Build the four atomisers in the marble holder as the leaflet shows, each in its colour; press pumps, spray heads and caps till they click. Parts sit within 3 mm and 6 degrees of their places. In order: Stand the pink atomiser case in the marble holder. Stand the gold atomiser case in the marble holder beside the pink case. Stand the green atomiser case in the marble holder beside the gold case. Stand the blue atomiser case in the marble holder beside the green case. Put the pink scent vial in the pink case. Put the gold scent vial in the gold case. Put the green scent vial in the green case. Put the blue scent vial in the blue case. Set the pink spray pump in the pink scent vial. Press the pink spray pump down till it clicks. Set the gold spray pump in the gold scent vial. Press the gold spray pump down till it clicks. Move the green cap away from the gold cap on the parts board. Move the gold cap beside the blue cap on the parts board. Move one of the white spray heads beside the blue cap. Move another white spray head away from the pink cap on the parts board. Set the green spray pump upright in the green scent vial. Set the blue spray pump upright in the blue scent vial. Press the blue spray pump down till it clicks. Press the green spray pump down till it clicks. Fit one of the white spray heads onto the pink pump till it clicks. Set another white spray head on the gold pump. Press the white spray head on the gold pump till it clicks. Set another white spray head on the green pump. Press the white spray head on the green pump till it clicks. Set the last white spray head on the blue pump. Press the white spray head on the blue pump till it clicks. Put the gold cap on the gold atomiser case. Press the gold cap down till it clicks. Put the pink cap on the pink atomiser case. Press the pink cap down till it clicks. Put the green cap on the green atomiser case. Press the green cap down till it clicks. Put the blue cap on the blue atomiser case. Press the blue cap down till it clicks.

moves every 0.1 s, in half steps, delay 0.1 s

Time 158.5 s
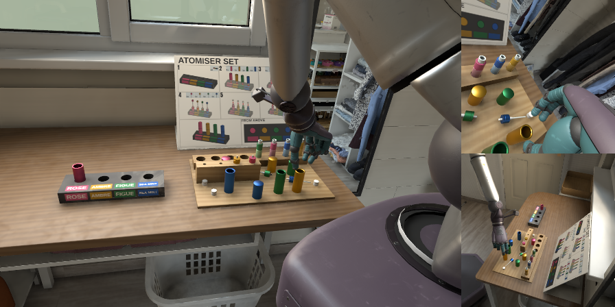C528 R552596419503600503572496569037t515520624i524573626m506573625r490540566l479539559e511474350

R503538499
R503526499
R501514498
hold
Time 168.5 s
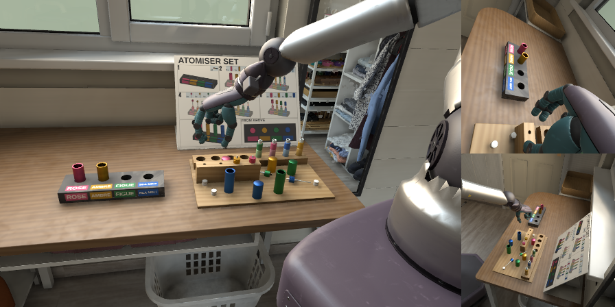C528 R503581415495600501403495522037t515520624i523573625m506573625r490540566l478539560e604494376

R629516504500462500500
R627520503498462499500
R625524504498464499500e579582458
R618532504498468499500e562572462
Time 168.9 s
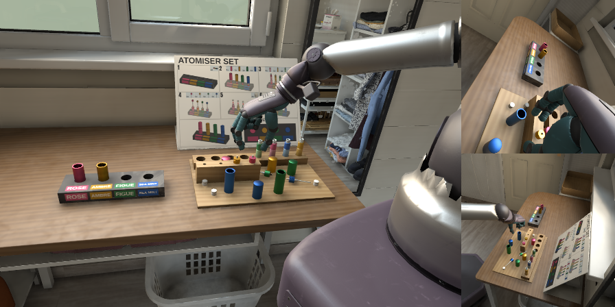C528 R526584416495600500400495498037t515520624i523573625m506573625r490540566l478539560e623510368

R601540503500474500500e547562468
R567542501501482498500
R536536498501488498500
R514522497
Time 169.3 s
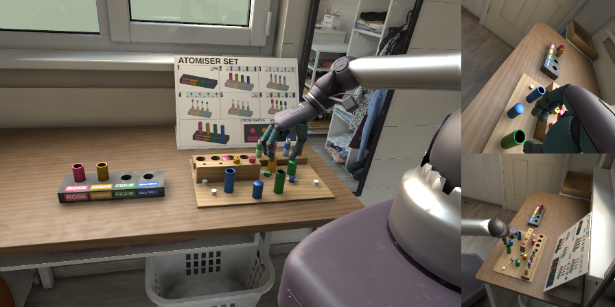C528 R540591417495600500401495486037t515520624i523573625m506573625r490540566l478539560e630519364

hold
hold
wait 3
R497498497
R495500496
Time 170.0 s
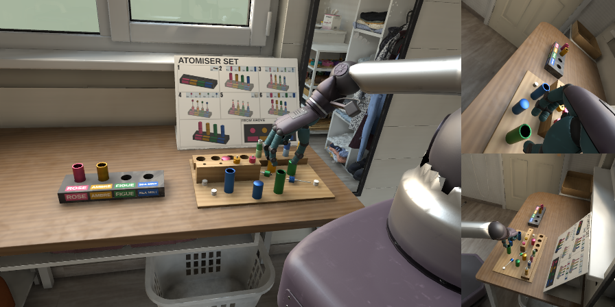C528 R541593417496600500401496485037t515520624i523573625m506573625r490540566l478539560e630520364

hold
hold
R499498497
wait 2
R501512498
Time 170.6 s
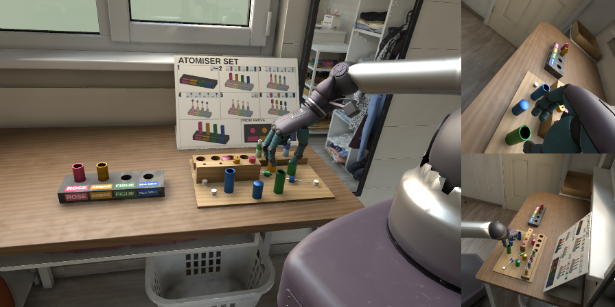C528 R540593416496600500401496485037t515520624i523573625m506573625r490540566l478539560e629520364

R501526498
R501538498
R501542498
R501536498500502500500
